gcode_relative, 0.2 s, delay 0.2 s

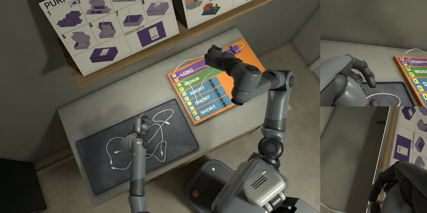R 496 -338 602, 35 -72 -60, 90 44 0, 0, tips 15 34 107, 24 50 109, 6 45 64, -14 43 56. L 619 -22 147, -40 -66 -64, -91 39 17, 9, tips 17 -28 107, 26 -64 109, 6 -44 75, -13 -40 66. Base. Camera 325 154 1508, 22 -19 -96, -78 -62 -5

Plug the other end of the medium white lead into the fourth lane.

T1 G91 G1 X-21.1 Y-46.8 Z15.2 A-1.0 B-0.4 C-2.2 S0.5
T2 G91 G1 X0.0 Y0.0 Z0.0 A0.0 B0.0 C0.0 S9.7
